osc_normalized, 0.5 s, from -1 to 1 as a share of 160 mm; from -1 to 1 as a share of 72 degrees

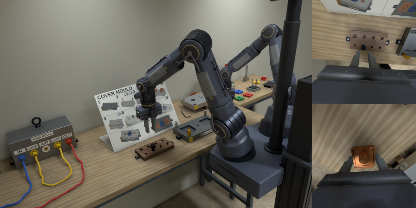R 451 -199 27, 0 0 -100, 73 68 0, 68. L 354 391 134, 0 0 -100, 1 -100 0, 25. Base. Camera -566 901 732, 78 -47 -41, -54 -84 -7

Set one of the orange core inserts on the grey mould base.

[-0.040, 0.180, 0.504, 0.001, -0.003, -0.105, -0.05, -0.002, -0.001, 0.001, 0.000, 0.000, 0.000, 0.55, 0.000, 0.000, 0.000]
